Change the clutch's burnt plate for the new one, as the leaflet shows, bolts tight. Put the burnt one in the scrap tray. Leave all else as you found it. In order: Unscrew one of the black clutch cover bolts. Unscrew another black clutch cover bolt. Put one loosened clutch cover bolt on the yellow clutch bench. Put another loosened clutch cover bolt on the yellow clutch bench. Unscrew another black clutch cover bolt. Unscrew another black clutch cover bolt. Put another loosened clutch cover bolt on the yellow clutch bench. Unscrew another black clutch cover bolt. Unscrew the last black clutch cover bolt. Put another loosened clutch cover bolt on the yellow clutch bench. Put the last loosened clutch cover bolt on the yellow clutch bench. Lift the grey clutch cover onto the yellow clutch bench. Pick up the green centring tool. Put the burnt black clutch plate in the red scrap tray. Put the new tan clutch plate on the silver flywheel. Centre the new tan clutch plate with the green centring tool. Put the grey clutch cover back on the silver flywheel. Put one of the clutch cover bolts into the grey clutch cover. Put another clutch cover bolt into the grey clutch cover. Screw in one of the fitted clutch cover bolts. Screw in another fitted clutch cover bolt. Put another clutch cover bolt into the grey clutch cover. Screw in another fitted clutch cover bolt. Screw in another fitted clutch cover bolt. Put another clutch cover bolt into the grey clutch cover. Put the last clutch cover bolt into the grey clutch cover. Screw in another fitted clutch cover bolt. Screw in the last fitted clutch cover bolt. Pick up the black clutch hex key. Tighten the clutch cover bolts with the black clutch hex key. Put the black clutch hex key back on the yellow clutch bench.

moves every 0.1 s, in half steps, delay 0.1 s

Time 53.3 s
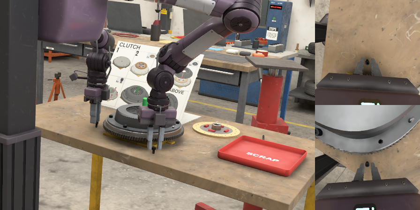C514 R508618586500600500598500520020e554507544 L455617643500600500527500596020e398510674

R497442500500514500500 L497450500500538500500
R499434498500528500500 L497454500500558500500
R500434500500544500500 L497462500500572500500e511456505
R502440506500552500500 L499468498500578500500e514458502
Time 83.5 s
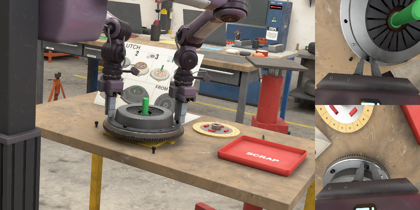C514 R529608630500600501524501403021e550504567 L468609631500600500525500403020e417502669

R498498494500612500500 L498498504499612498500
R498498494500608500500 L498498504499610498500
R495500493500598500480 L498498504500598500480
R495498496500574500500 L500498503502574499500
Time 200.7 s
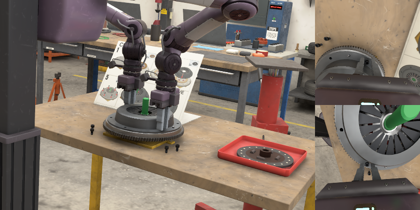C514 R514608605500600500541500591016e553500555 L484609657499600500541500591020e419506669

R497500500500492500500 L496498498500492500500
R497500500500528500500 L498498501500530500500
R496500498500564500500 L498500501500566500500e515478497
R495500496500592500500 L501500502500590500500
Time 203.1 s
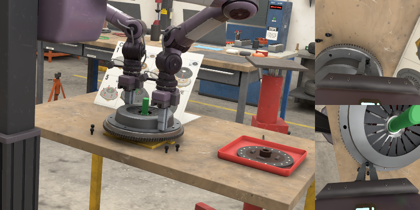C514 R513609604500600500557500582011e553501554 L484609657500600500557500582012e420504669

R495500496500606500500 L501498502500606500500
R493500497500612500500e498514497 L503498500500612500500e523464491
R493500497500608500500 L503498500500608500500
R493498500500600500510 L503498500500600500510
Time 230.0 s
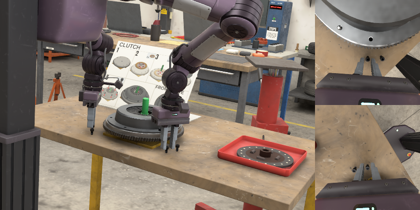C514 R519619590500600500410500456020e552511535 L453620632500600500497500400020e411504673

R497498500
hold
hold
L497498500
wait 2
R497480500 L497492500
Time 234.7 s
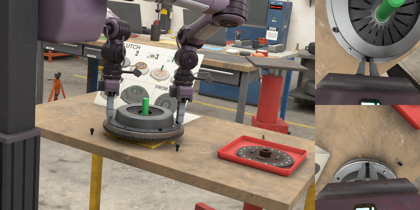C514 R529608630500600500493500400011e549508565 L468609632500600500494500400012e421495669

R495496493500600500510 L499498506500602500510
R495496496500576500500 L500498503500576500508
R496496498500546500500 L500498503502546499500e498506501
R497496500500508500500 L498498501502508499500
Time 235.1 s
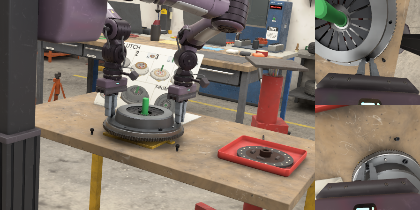C514 R529608629500600500433500425011e549511564 L469609632500600499433499425012e424491667

R498496501500470500500 L494498499500470500500
R498500501500436500500 L495498496500436500500
R500500503500410500500e499482516 L497500495500410500500
R499498506500394500500 L498500494502396499500
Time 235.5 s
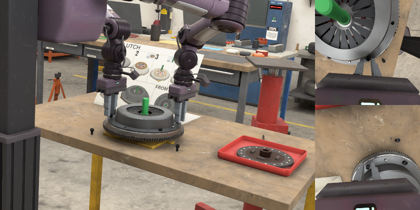C514 R529608629500600500460500409021e549508565 L468608632500600500460500408020e420496669

R499498506500388500500 L497500492500390500500
R496498505500392500500 L497498492500390500500
R495498503500400500480 L499498496500400500480
R497498502500424500500e496484518 L499500496500424500500
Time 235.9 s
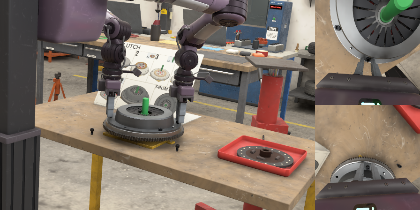C514 R529608631500600500540500408021e549505568 L468608631500600500540500408020e416504670

R497498500500456500500 L498500497500454500500
R497498500502494499500 L499498498502494499500
R498498497502528499500 L497498502502530499500
R499498496500562500500 L495500503500564500500
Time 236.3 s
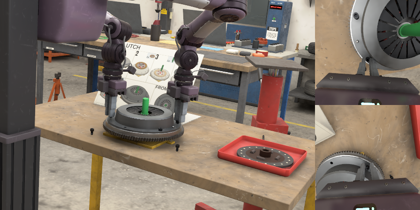C514 R529608631500600501559500419012e549504568 L469608631500600500559500419011e416505670

R498498494498590501500 L496500505500590500500e516466498
R497498492500606500500 L496500505500606500500
R497498492500612500500e498520494 L497500507500612500500
R495498493498608501500e498514497 L499500506502610499500
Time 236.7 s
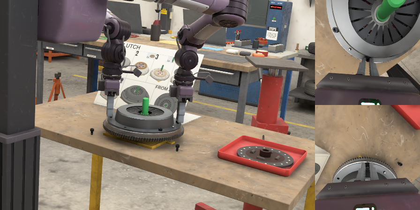C514 R529608630500600501493501400012e549508565 L468608632500600500493500400010e420498670

R494498495498600501510e498514497 L499500506502602499510
R495498496500576500508 L498500504500576500500
R494498499500544500500 L500500503500546500500
R497498500500506500500 L497500500500508500500
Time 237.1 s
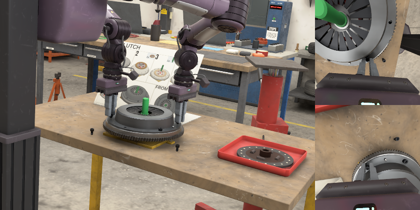C514 R529608629500600500436500423012e549510564 L469608632500600500436500423017e422493668

R498498501500472500500 L496498498502472499500
R498498501500436500500 L495498496502436499500
R498498504500408500500 L495498493500408500500
R499498506500394500500 L497498495500394500500
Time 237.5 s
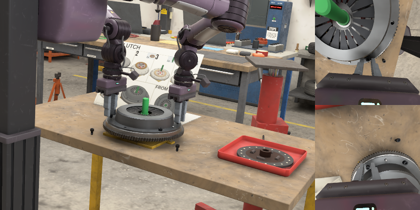C514 R529608629500600500460500408020e549509565 L468608632500600500460500409020e420497669

R499498506500390500500e498476518 L497500495500388500500
R498498504500392500500 L498500494500392500500
R495498503500400500480 L499500496500402500480
R496498501502426499500 L499498496500426500500
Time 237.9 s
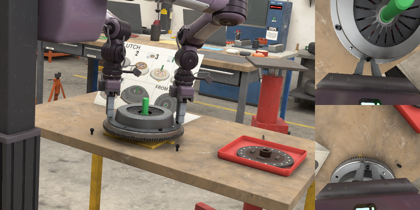C514 R529608630500600500531500405020e549505568 L468608631500600500531500405020e417503670

R496498501502454499500 L498498497500454500500
R497498500500492500500 L499500498502492499500e504494499
R499498498500530500500 L498500501502528499500e509484499
R499498496500564500500 L495498503500564500500
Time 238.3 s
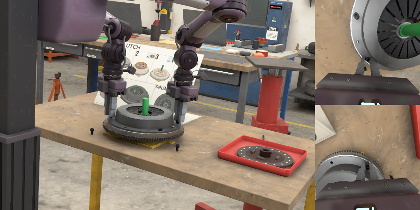C514 R529608631500600500562500422012e549503569 L469609631500600500562500422012e416506670

R499498496500590500500 L496498505500592500500
R498498494500606500500e500518493 L496498505500606500500
R497498492500612500500 L497498507500612500500
R495498493500608500500 L499498506502610499500
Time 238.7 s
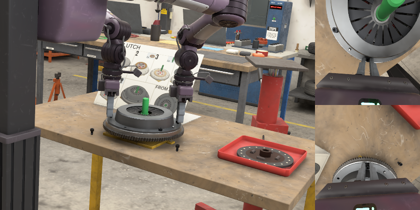C514 R529608630500600500504500400012e549507566 L468609631500600499504499400012e418500670

R497498495500598500510 L499498506502598499510
R495498496500576500509 L500498503500574500508e519470492
R496498498500550500500 L500498503500548500500
R496498498500524500500 L498498501502524499500
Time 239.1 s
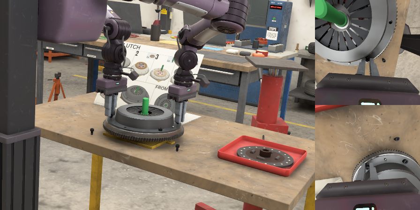C514 R529608629500600500436500423016e549511564 L469609632500600500436499423012e422493668

hold
hold
L497498500500500500500
hold
hold
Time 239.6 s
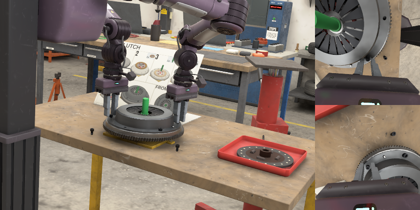C514 R529608629500600500428500430021e549511563 L469608633500600500428500430020e423492668

R500500500500484500500 L497500500500482500500
R500498500500462500500 L496500498500462500500
R500498503500434500500e499484516 L495500496500436500500
R498498504500410500500 L495498493500410500500
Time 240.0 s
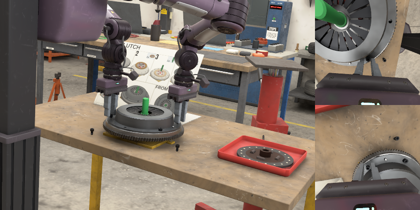C514 R529608629500600500452500412021e549509564 L469609632500600500451500413020e421495669

R499498506500396500500 L497498495500394500500
R498498504500388500500 L497500495502388499500
R496498505502390499500 L498500494502392499500
R495498503502400499480e497478520 L498498494500402500480e488528501
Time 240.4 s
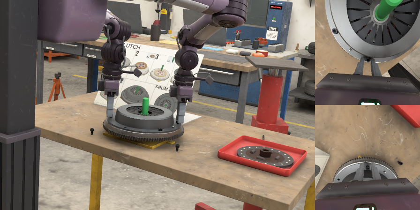C514 R529608630500600500532500405021e549506567 L468609631500600500531500405020e417503670

R495498503500426500500 L498498497500426500500
R497496502500456500500 L499500498500454500500
R497498500500494500500 L500500500500492500500
R498498497500528500500 L497500502502528499500
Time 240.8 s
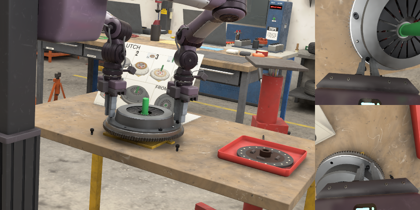C514 R529608631500600500562500422011e549503569 L469608631500600500562500422012e416506670

R499498496500564500500 L497500502502564499500
R498498494500590500500 L496500505500592500500
R498498494500606500500 L496500505500606500500e519462496
R497498492500612500500 L497500507502612499500
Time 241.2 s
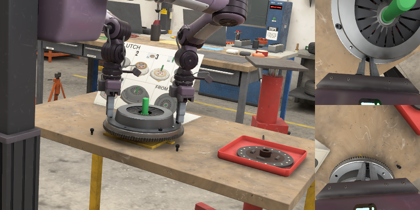C514 R529608630500600500514500401011e549506567 L468608631500600500514500401012e417503670

R495498493500608500500e498518494 L499500506500610500500
R495498496500598500510e498514497 L499500506500600500510
R495498496500574500500 L500500503502574499508
R496498498500546500500 L500500503502544499500
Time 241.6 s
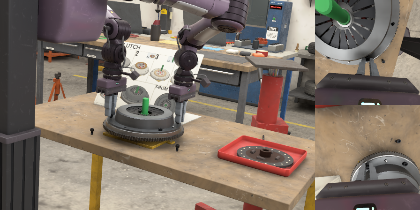C514 R529608629500600500436500423011e549511564 L469608632500600500436500423013e422493668

R497498500500508500500 L498500501500508500500
R498498501500472500500 L496498498500472500500
R500498503500436500500 L495498496500436500500
R500498503500408500500e498482518 L495500493500410500500
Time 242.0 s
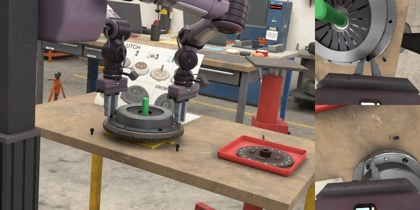C514 R529608629500600500444500417021e549511564 L469609633500600500444500417020e422493668

R498498504500394500500 L495500493500394500500
R498498504500390500500 L497498495500388500500
R498498504500392500500 L499498496500392500500
R495498503500400500480e495480521 L499500496502400499480e490530500
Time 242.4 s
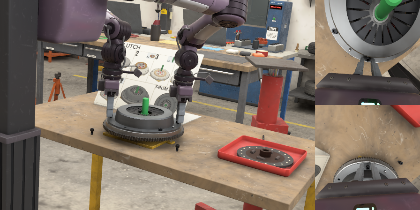C514 R529608630500600500521500402021e549507566 L468608632500600500521500402020e418501670

R495498503502424499500 L498500497502424499500
R496498501502454499500 L498500497500454500500
R497498500500494500500 L499498498500494500500
R499498498500530500500 L497498502500530500500
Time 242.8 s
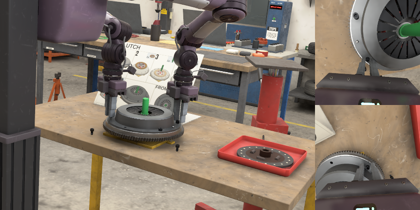C514 R529608631500600500562500422014e549503569 L469609631500600500562500422011e416506670

R499500496500564500500 L495500503500564500500
R499500496500590500500 L495500503500590500500
R498500494500604500500e500518493 L496500505500606500500e519462496
R497500492500612500500 L496500505502612499500
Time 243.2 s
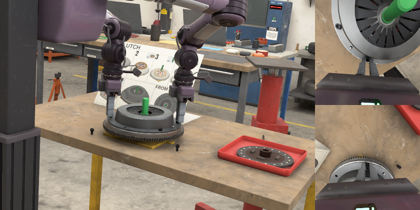C514 R529608630500600500514500401012e549506567 L468609631500600500515500401010e417503670

R495500493500610500500 L499500506502610499500
R495500493500600500510 L499500506500600500510
R495500496500574500508 L498500504500574500500
R496500498500544500500 L498500504500544500500
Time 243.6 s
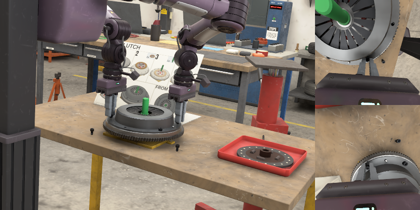C514 R529608629500600500436500423016e549511564 L469609632500600500436500423010e422494668

R497500500500506500500 L497500502500508500500
R498498501500472500500e500488507 L496500501502472499500
R500496503500436500500 L497498495500436500500
R500496503500410500500 L495498493500410500500
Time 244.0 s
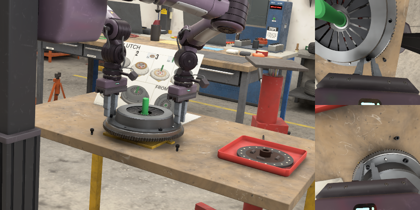C514 R529609629500600500444500417020e549510564 L468609633500600500444500417020e422494669

R500498503500394500500 L495500493500394500500
R499498506500388500500 L498500494500388500500e485536503
R496498505500392500500 L499498496500390500500
R495498503502400499480 L499498496500400500480
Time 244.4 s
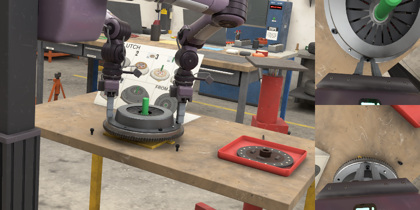C514 R529608630500600500521500402020e549507567 L468609631500600500521500402020e418501670

R495498503502424499500e497480517 L498500497501426502500
R496498501500456500500 L498500497501456502500
R497498500500494500500 L499498498502492499500
R499498498500528500500 L497498502502528499500
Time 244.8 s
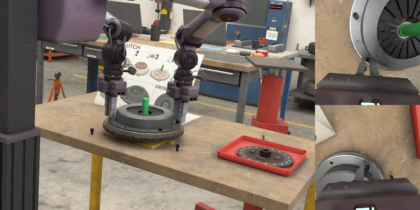C514 R529608631500600500564500423014e549503569 L469609631500600500564500423012e416507670

R499498496500564500500 L495498503500564500500e510474500
R501498494500592500500 L495498503500592500500
R498498494500606500500 L496498505500608500500
R498498494500610500500 L496498505500612500500
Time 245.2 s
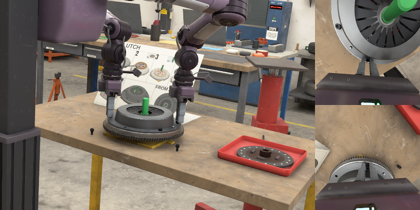C514 R529609630500600500503500400012e549507566 L468609631500600500503500400012e418501670

R495498493500608500500 L499498506502608499500
R495498493500600500510 L499498506500600500510e521460492
R495498496500576500508e499506498 L498498504500576500508
R496498498500548500500 L498498504502548499500
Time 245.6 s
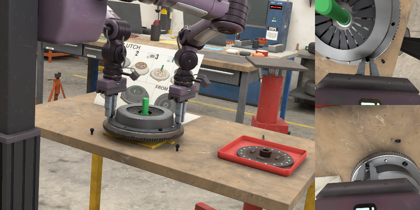C514 R529609629500600500436500423014e549511564 L469609632500600500436500423012e423493668

R497498500500522500500 L497498502502524499500
R496500498500506500500
hold
L499498498
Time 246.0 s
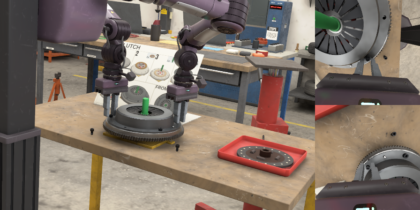C514 R529609629500600500428500430020e549511564 L468609633500600500428500430020e423492668

hold
hold
hold
R498498501500484500500 L497500500500484500500
